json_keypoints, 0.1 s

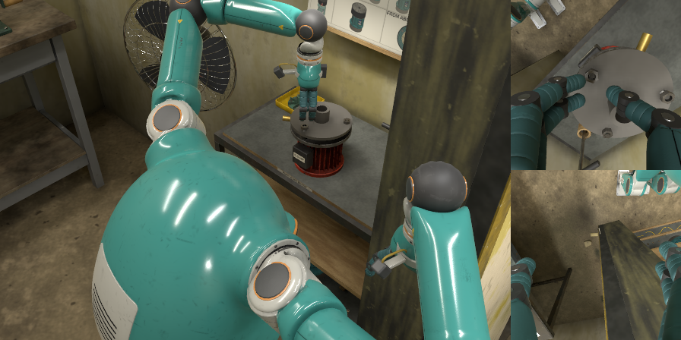R 182 -344 300, 0 0 -100, 0 100 0, 126, tips 0 -75 146, 12 74 147, -12 74 147. L 417 244 216, -1 1 -100, 56 83 0, 21, tips 0 20 145, 12 -19 147, -12 -19 147. Base. Camera -272 -660 1024, 38 64 -66, 85 -53 -3
{"right": {"points": [181.8, -344.2, 420.4, 181.8, -417.2, 300.4, 181.7, -271.1, 300.4], "thumb": [0.0, -74.9, 145.6], "index": [11.5, 73.6, 146.7], "middle": [-11.5, 73.6, 146.7]}, "left": {"points": [418.0, 243.2, 336.3, 428.8, 261.3, 216.4, 405.7, 227.0, 216.2], "thumb": [0.0, 19.7, 145.4], "index": [11.5, -18.8, 146.7], "middle": [-11.5, -18.8, 146.6]}, "base": [0.0, 0.0, 0.000]}

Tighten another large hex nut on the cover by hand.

{"right": {"points": [181.8, -344.1, 421.0, 182.0, -417.2, 301.0, 181.9, -271.1, 301.0]}, "left": {"points": [414.5, 244.7, 337.0, 421.8, 264.5, 217.1, 405.3, 226.5, 217.0], "thumb": [0.0, 20.0, 145.5], "index": [11.5, -18.6, 146.8], "middle": [-11.5, -19.3, 146.9]}, "base": [-0.1, -0.1, 0.000]}
